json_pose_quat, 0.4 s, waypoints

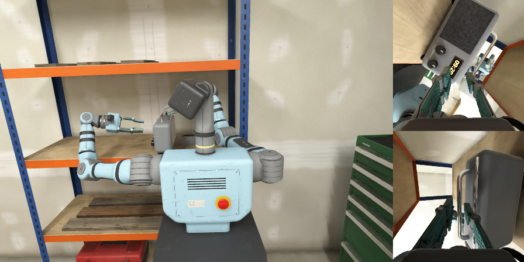R 474 169 1146, 12 92 -36, 1 -37 -93, 24. L 380 306 1088, 22 -95 -20, 52 -6 85, 33. Camera -669 10 1330, 97 2 -26, 1 -100 -4
{"right": {"position": [0.474, 0.169, 1.146], "rotation": [0.561, -0.826, 0.030, -0.050], "gripper": 0.024}, "left": {"position": [0.380, 0.306, 1.088], "rotation": [0.625, 0.721, 0.283, -0.093], "gripper": 0.033}}

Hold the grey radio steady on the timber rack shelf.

{"right": {"position": [0.474, 0.196, 1.136], "rotation": [0.582, -0.813, -0.013, 0.010]}, "left": {"position": [0.360, 0.314, 1.018], "rotation": [0.602, 0.646, 0.365, -0.295]}}
